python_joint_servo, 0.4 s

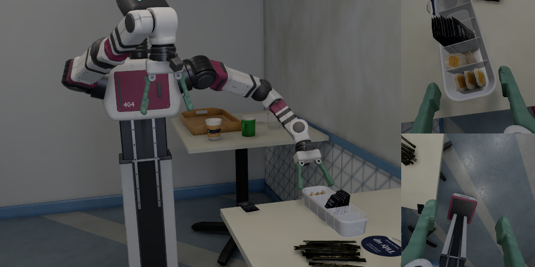R joints 108 2 15 -157 115 -154, 525 38 430, 0 0 -100, 0 -100 0, 100. L joints -39 65 79 -54 20 -65, 273 556 74, 62 3 -78, 5 -100 0, 100. Torso joints 767. Camera 1621 -70 640, -95 17 -25, 18 98 -4
right.servo_j([1.879, 0.039, 0.257, -2.731, 2.013, -2.690])
right.gripper.move(0.100)
left.servo_j([-0.682, 1.138, 1.372, -0.942, 0.357, -1.142])
left.gripper.move(0.100)
torso.move(0.767)

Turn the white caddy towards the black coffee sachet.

right.servo_j([1.870, 0.038, 0.278, -2.732, 2.024, -2.685])
left.servo_j([-0.568, 1.096, 1.288, -1.089, 0.422, -1.051])
